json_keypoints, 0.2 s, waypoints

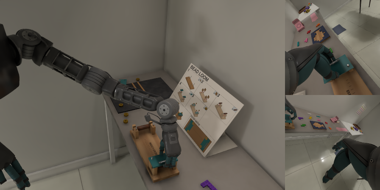R 433 -155 298, 0 0 -100, 100 0 0, 96, tips 15 -12 123, 24 105 124, 6 106 125, -10 40 66. L 698 295 86, -19 4 -98, -76 62 17, 42, tips 15 -13 124, 24 -70 125, 7 -69 125, -10 -43 56. Base. Camera 971 -333 866, -43 71 -56, 85 52 0
{"right": {"points": [432.8, -154.7, 417.6, 374.9, -154.8, 297.6, 490.9, -154.7, 297.6], "thumb": [15.0, -12.3, 123.0], "index": [23.7, 105.4, 124.3], "middle": [6.1, 106.3, 125.3], "ring": [-10.2, 40.0, 66.4]}, "left": {"points": [720.9, 290.2, 203.8, 674.9, 314.5, 91.3, 722.0, 276.0, 80.7], "thumb": [15.4, -12.8, 124.5], "index": [24.0, -69.6, 124.9], "middle": [6.6, -69.5, 125.0], "ring": [-10.0, -43.3, 55.5]}, "base": [0.0, 0.0, 0.000]}

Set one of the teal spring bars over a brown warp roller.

{"right": {"points": [432.5, -154.6, 417.6, 374.5, -154.7, 297.6, 490.5, -154.6, 297.6], "thumb": [14.9, -12.0, 123.1], "index": [23.1, 105.6, 124.3], "middle": [5.9, 106.3, 125.3], "ring": [-10.2, 40.0, 66.3]}, "left": {"points": [720.3, 290.3, 202.4, 670.1, 318.0, 91.0, 725.0, 273.2, 78.3], "thumb": [15.4, -6.4, 124.4], "index": [24.0, -79.2, 124.9], "middle": [6.6, -79.6, 125.0], "ring": [-10.0, -42.8, 56.5]}}
